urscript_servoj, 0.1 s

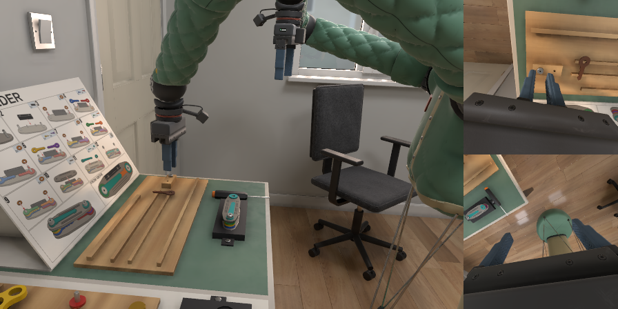R joints 105 22 -79 118 -71 97 -81, 537 84 1114, 0 0 -100, 0 -100 0, 110. L joints -54 142 37 104 113 -57 52, 780 272 878, 0 0 -100, -10 99 0, 20. Torso joints 565. Base. Camera 359 993 1190, 31 -89 -32, -94 -34 4
servoj([1.8274, 0.3841, -1.3860, 2.0665, -1.2331, 1.6996, -1.4152]) # right
rq_move(0) # right
servoj([-0.9448, 2.4862, 0.6382, 1.8168, 1.9762, -0.9970, 0.9127]) # left
rq_move(209) # left
set_torso([0.565])
set_base([0.000, 0.000, 0.0000])

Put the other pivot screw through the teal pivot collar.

servoj([-0.9527, 2.4806, 0.6474, 1.8155, 1.9701, -1.0036, 1.2469]) # left
set_base([0.000, 0.000, -0.0002])
